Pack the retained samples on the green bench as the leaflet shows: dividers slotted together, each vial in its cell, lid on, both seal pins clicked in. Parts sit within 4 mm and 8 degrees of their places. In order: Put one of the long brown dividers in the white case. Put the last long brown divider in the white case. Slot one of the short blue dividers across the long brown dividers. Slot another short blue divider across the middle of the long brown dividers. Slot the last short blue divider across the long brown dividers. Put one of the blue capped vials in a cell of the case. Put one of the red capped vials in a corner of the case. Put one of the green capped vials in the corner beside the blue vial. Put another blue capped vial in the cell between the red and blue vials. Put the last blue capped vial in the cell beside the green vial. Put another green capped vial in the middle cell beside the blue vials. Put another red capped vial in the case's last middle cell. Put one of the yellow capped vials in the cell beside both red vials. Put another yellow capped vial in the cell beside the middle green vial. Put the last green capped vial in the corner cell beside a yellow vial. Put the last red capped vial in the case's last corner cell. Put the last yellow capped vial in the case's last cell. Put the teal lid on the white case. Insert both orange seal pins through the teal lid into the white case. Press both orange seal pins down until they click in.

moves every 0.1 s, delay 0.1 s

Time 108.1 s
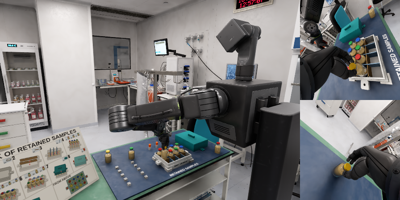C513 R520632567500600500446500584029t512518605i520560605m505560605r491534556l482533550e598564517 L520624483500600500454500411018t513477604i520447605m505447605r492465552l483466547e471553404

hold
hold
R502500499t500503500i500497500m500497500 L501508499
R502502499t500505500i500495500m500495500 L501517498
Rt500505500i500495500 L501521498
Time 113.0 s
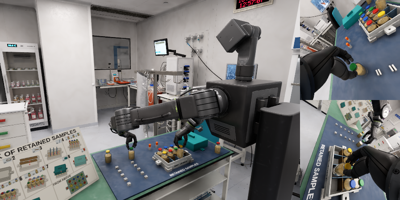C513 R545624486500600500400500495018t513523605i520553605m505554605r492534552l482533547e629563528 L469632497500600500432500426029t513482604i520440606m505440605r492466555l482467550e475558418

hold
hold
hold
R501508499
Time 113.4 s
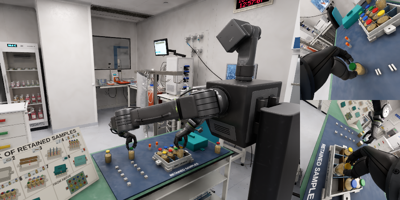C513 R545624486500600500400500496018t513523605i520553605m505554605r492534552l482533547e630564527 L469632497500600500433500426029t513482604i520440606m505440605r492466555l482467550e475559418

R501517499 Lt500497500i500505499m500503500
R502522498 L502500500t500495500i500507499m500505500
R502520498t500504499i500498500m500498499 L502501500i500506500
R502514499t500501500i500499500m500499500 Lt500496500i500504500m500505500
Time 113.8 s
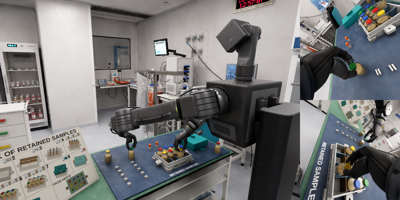C513 R545629486500600500400500496018t513523605i520553605m505554605r492534552l482533547e630566526 L469632497500600500432500426022t513479604i520445605m505443605r492466555l482467550e475559418

R501509499t500499500i500501500m500501500 L501501499t500496500i500504500m500505500
Rt500498500 L501500499t500499500i500501500m500505500
R501500500t500498500i500502500m500502500 Lt500497499i499502499m500501499
R504490501500499500500t500497500i500503500m500503500e501489505 Lr500500498l500500499
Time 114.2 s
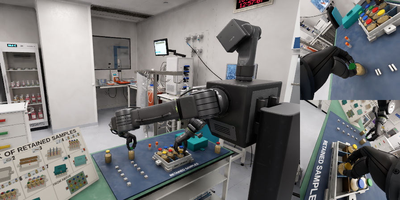C513 R545632485500600500400500496020t513521605i520554605m505555605r492534552l482533547e630568525 L469632497500600500433500426018t513478605i520447606m505447606r492466555l482467550e475559418

R509480503500497500500t500496500i500506500m500506500r500500501 L501498499l500500498
R523473511500493500500t500497500r500500502l500500501 L502488499r500500497
R539472519500490500500t500499500m500503500 L504475498
R555478526500488500500r500500502l501499502 L513459496
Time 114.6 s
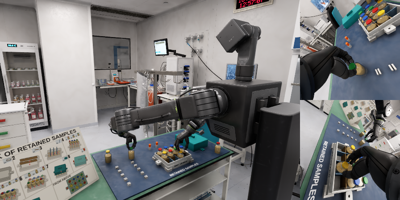C513 R548627487500600500400500492029t512518605i520560605m505560606r492534553l482533548e632564527 L469631497500600500432500426018t513477604i520446605m505446605r492466553l482467548e475559418

R565484530500487500500l500500501e567457506 L523447492e489469475
R570491533500486500500l500500501e569455500 L538446487e489467471
R571495534500485500500r500500501l500500501 L550453481
R570498535499485500500e565460487 L560467477
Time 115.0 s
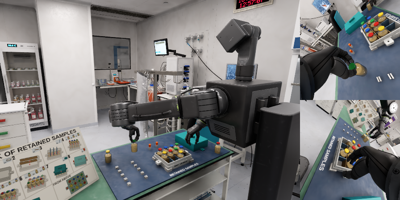C513 R567622496500600501403500477030t513518605i520560605m505560606r492534555l482533549e651552529 L475617495499600500433500426018t513477604i520446605m505446605r492466552l482467548e472551411

R569498534499486500500e568473478 L567479475
R568499535499486500500e570490469 L570489474
R569500534500486500500 L572494473
R570502534500485500500 L573497473
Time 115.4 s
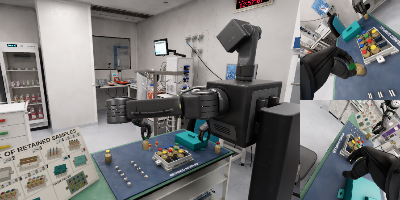C513 R589622506500600500407500463030t513518605i520560605m505560606r492534555l482533550e672542523 L495610487499600500433499426018t513477604i520446605m505446605r492466552l482467548e470545401

R568504532500485500500 L573499473
R557507527499487500500 L571504473
R543509520499490500500 L565510475
R526508513 L549518481e501509509
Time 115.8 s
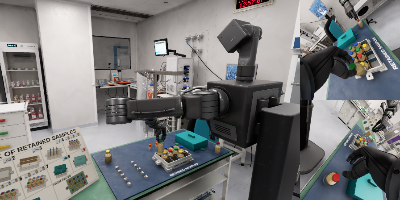C513 R609624514500600500414500450030t513518605i520560605m505560606r492534555l482533550e688543511 L516611478499600500433499426018t513477604i520446605m505446605r492466552l482467548e470544398

R514505506 L531523488
L516519494
L507512496
R501500499
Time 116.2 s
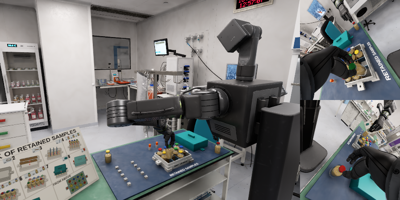C513 R614625517500600500415500447030t513518605i520560605m505560606r492534555l482533550e690542508 L526617474500600500432500426018t513477604i520446605m505446605r492466552l482467548e470547400

L501501498
hold
hold
hold
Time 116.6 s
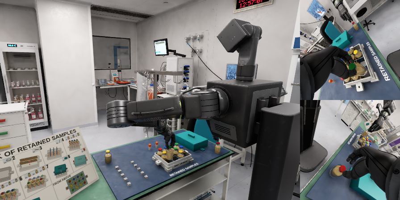C513 R614625517500600500415500447030t513518605i520560605m505560606r492534555l482533550e690542508 L526618473500600500432500426018t513477604i520446605m505446605r492466552l482467548e470548400

hold
L499499499
R499499498
hold
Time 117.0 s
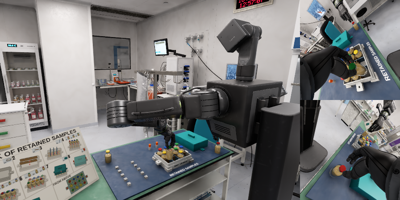C513 R614625517500600500415500447030t513518605i520560605m505560606r492534555l482533550e690542508 L526618474500600500432500426018t513477604i520446605m505446605r492466552l482467548e470548400

hold
hold
R500500499
L500500498
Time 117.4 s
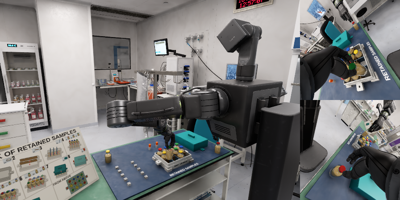C513 R614625517500600500415500447030t513518605i520560605m505560606r492534555l482533550e690542509 L526618474500600500432500426018t513477604i520446605m505446605r492466552l482467548e470548400

hold
R501503499 L500502498
R501509499 L499505499
R501514499500499500500 L499508500
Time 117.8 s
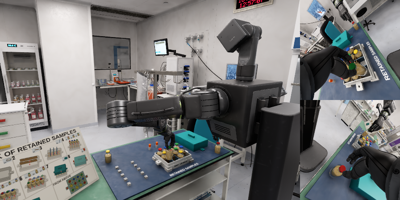C513 R614626517500600500415500447030t513518605i520560605m505560606r492534555l482533550e690542509 L526618473500600500432500426018t513477604i520446605m505446605r492466552l482467548e470548400

R501516499 L499512500
R500514499 L500513499
R500511499 L501514498
R500507499 L501511498
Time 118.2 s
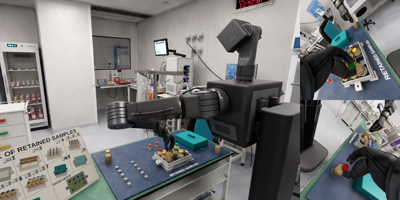C513 R614631517500600500416500446030t513518605i520560605m505560606r492534555l482533550e688544510 L526622474500600500432500426018t513477604i520446605m505446605r492466552l482467548e470549401

hold
hold
hold
hold
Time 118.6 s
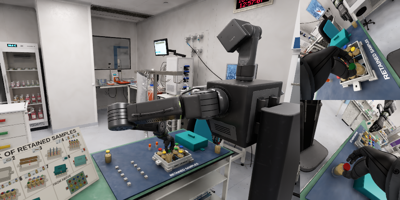C513 R614632517500600500416500446030t513518605i520560605m505560606r492534555l482533550e687544511 L526624474500600500432500426018t513477604i520446605m505446605r492466552l482467548e471550401

R501501499t500505500i500497500m500497500 L501509499
R501502499t500507500i500494500m500494500 L502517498
L502522498
R500502499t500506500i500494500m500494500 L501520498i500501500l500499499
Rt500501500i500494500m500494500 L501514499t500499500m500501500l500499500
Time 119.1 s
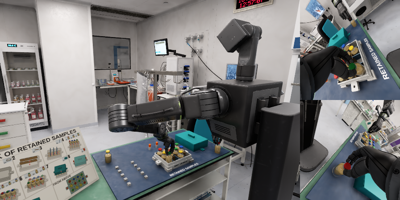C513 R614633517500600500416500446020t513523605i520556606m505556606r492534555l482533550e687544511 L526628473500600500432500426018t513477604i520446605m505446605r492466552l482467548e471552402

R500500498t500501499i500499499m500494499 L500509499t500501500i500499500m500499500l500500501
Rt500507498i499498499m500498499r500500499 Lt500502500i500499500m500498500l500501501
R500498499t501508498m500500499r500500498l500500498 L500500499t500502500i500498500m500497500l500501500
R500488499500501500500 L499490499500498500500t500503500i500497500m500497500
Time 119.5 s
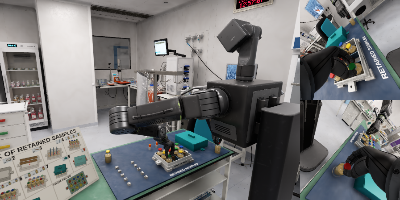C513 R614633517500600500416500446018t512522605i520554605m505552606r492534555l482533550e687544511 L526632473500600500432500426020t512478604i520445605m505445605r492466552l482467548e471554403

R497476497500502500500r500500498 L495480500500496500500i500497500m500497500
R488460493500504500500 L480474501500491500500i500496500m500497500r500500502l500500501
R477450487500506500500 L464474502500486500500
R463451480500507500500t500505499i500497499m500497499r500501499l501501499 L447479504501482500500t500501500l501500501e498481477
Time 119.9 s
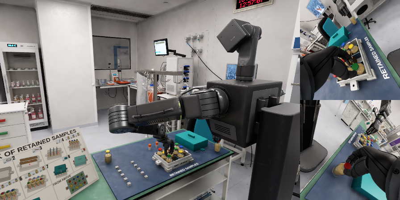C513 R613627516500600500415500447018t513524605i520555606m505554606r492534553l482533548e689543510 L525628474500600500435500424026t512481604i520442605m505441605r492466552l482468548e471553401

R450459475500507500500 L436485505500479500500r500500502l501500501
R440471471500507500500e464495530 L429491506500478500500
R435482469500507501500e448494537 L426495507500477501500
R433490467500508501500e438497538 L426497507500477501500l500500501
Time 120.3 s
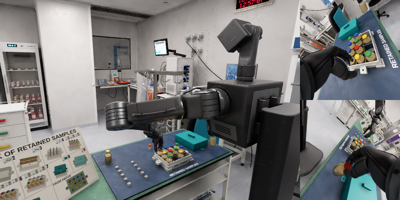C513 R599614511501600500411501454018t512524605i520554605m505554606r492535552l482534547e686541513 L507622476500600500452500412029t512481604i520440605m505440605r492466555l482468549e470547394

R432495465500508501500 L426498507500477501500
R432498464500508501500 L426499506500477501500
R432500464499507502500 L426499506501476501500
R433503465499507502500 L426499506501476501500
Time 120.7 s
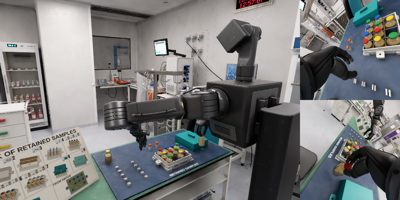C513 R578612502502600501408502461018t512524605i520554605m505554606r492535552l482534547e666541525 L484622480500600499474500403029t512481604i520440605m505440605r492466555l482468550e470546391

R437507468499507502500 L427499506501476501500
R452513475500506501500 L427500507500477501500
R469517483 L427500507500477501500e498502523
R485515491 L429502507500477501500
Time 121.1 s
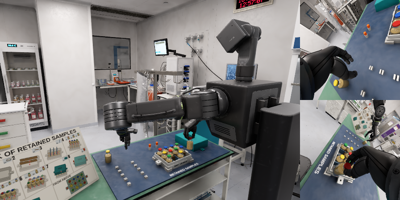C513 R558614493501600500405501468018t512524605i520554605m505554606r492535552l482534547e645547531 L461622483501600500499500400029t512481604i520440605m505440605r492466555l482468550e470547393

L432503507500478501500
R500504498500501501500 L445507506500481501500
R501501499 L459509504500485502500
L476508502
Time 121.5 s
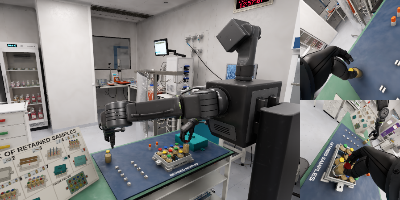C513 R554618491500600500405500469018t512524605i520554605m505554606r492535552l482534547e640551531 L440623486501600500522500402029t512481604i520440605m505440605r492466555l482468550e470548401

Rt502506499
L497502500500498501500
hold
hold
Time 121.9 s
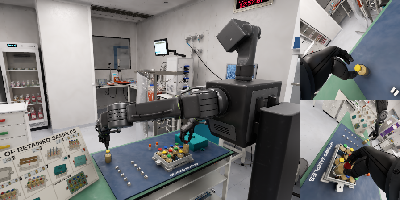C513 R554618491500600500405500470018t513524605i520554605m505554606r492535552l482534547e640551531 L433625487500600500530500405029t512481604i520440605m505440605r492466555l482468550e471550404

hold
hold
hold
L503499500
R502499500t500505499
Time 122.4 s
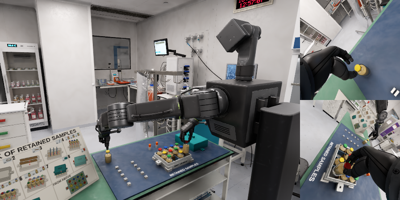C513 R554618491500600500405500470017t513524605i520555605m505554606r492535552l482534547e640551531 L433625487500600500530500405029t512481604i520440605m505440605r492466555l482468550e471550404

L503498500
hold
hold
hold
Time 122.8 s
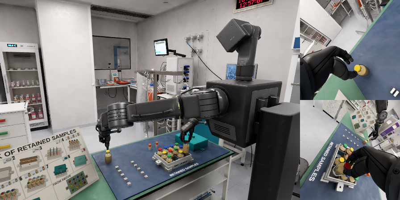C513 R554618492500600500405500470018t513524605i520555605m505554606r492535552l482534547e640551531 L434625487500600500530500405029t512481604i520440605m505440605r492466555l482468550e471550404

R502504500 L502506500
R503508501 L502512500
R503512501 L502516500
R502513501 L501515500
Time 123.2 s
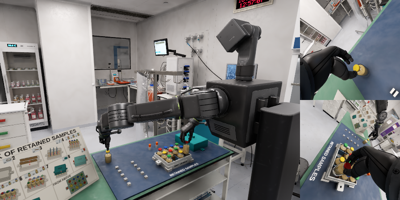C513 R554619492500600500405500470018t513524605i520555605m505554606r492535552l482534547e640552531 L434627487500600500530500405029t512481604i520440605m505440605r492466555l482468550e471551405

R502514500 L501513500
R502513499 L502509500
R502509499
hold
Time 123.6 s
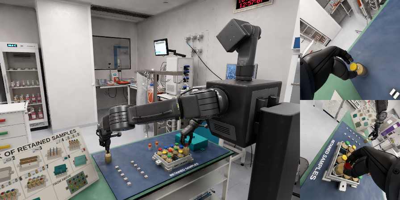C513 R555623492500600500405500470018t513524605i520555605m505554606r492535552l482534547e640554530 L434632488500600500530500405029t512481604i520440605m505440605r492466555l482468550e472554406

hold
hold
hold
R501508499t499505499 L501500500t500495500i500505500m500505500
R501517499 L501502500
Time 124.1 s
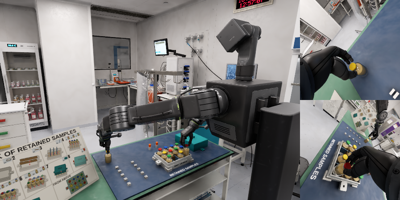C513 R555624492500600500405500470018t513524605i520555605m505554606r492535552l482534547e640555530 L434632487500600500530500405029t512481604i520440605m505440605r492466555l482468550e472554407

R501522499 Li500505500m500505500
R501520500t500504499i500498500m500498499e495509498 L502501499t500496500i500505500m500505500
R502515500t500501500i500499500m500499500 Lt500501500i500505500m500505500
Rt501500500i500501500m500501500 L502499499i500500499m500505500
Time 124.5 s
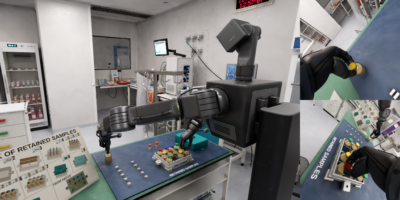C513 R554631492500600500405500470018t512524605i521554606m505554606r492535552l482534547e639558529 L434633488500600500530500405019t512477605i520446606m505446605r492466555l482468550e472555407

R501504499t501499500i500502500m500501500 Lt501497499i500502499m500501499
R501500499t500501500i500500499m500499500 L502497499t501494499r500500498l500499499
R502490500t500499500i500501500m500501500 L503486499500503500500l500500498
R503480503500499500500t500496500i500503500m500504500 L505471499500506500500r500500498e497486492
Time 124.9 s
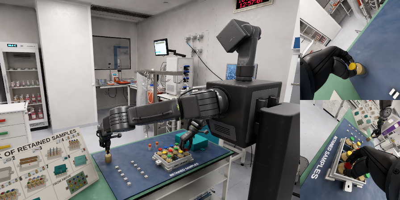C513 R554632492500600500405500470020t512523605i521555605m505555606r492535552l482534547e639559529 L434633487500600500530500405018t513478604i520446605m505447605r492466554l482467550e472555407

R507473516501497499500t500495499i500504500m500505499 L513453499500511500500i499503500r499500498l500500498e496478483
R512471530501494499500r500500501 L525442499500515500500t500497500e495473479
R517476547501493498500t500499500i500501500m500501500l500500501 L541443498500518500500e497474472
R521482560501492498500r500500502l500499502 L556451498500520500500e499478471
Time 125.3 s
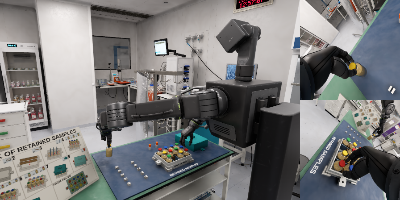C513 R557625497501600501406501466028t512518604i521559605m505560605r492535553l482534547e641552530 L438620487500600500519500402018t513477605i520446606m505446605r491466552l482467547e470549402

R523489568501492498500t500501500i499499500m500499500 L568465497500521500500e500484475
R524493572501491498500t500501500 L575477497500521499500e501490480
R524497572501491498500r500500501l500500501 L579488497500521499500e501493486
R524499572501490498500l500500501 L581494496500520499500
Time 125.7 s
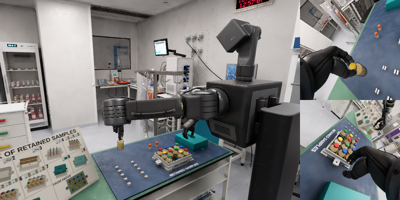C513 R564621517504600502409504458027t512519605i520558605m505559605r492534554l482533549e648542531 L457609486499600500498500400019t512477605i520446606m505446605r491466552l482467547e470543393

R525501571502490498500 L581497496500521499500
R524503568502490498500r500499501 L581499496500521499500
R521507557502492498500 L582499496500521499500
R516510544501493498500 L582500496500520499500
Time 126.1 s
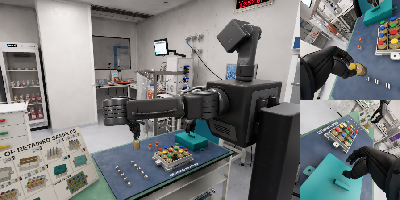C513 R572622539506600504414507449026t512520605i520558605m505559605r492534555l482533550e652545530 L481608484499600501477500403018t512477605i520446606m505446605r491466552l482467547e470542390

R510509527 L582499496499520499500
L582500496499521499500
R503502504 L581501496500521499500e498503529
L581503496500521499500
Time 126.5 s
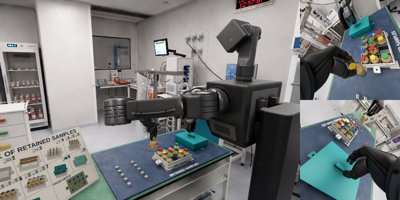C513 R576625548507600504417508445026t512520605i520558605m505559605r492533556l482533550e651548530 L506608482499600500456500410018t512477605i520446606m505446605r491466552l482467547e470543394

L579508496500520499500
L574515496500519499500
L557522497500516499500
L537526497500512499500
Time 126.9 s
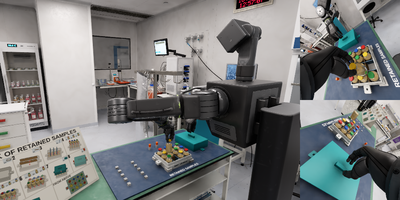C513 R576625548507600504417508445026t512520605i520558605m505559605r492533556l482533550e651549530 L529611480499600500439500421018t512477605i520446606m505446605r491466552l482467547e470546404

L520521498
hold
hold
hold
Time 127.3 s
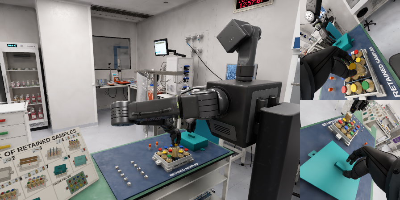C513 R576625548507600505417508445026t512520605i520558605m505559605r492533556l482533550e651549530 L536617480500600500433500426018t512477605i520446606m505446605r491466552l482467547e471550411

hold
hold
hold
hold
